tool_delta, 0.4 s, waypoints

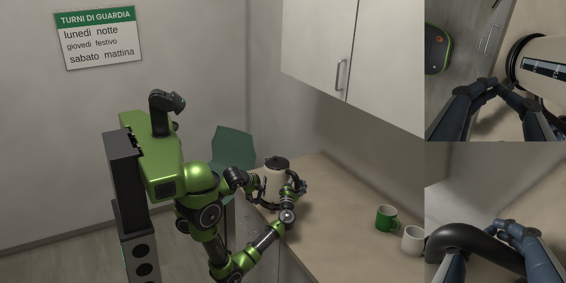R 368 965 1413, 62 3 78, 53 73 -44, 0, tips 0 -5 142, 12 5 144, -12 9 144. L 158 1017 1364, 25 94 23, 76 -34 55, 0, tips 0 5 144, 12 -3 146, -12 -3 146. Camera 2007, -2 46 89, 100 5 0

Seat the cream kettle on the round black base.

R493505497499499502529t500482503i500514502m500519503 L500499500500500500501t500500500i500502499m500502499
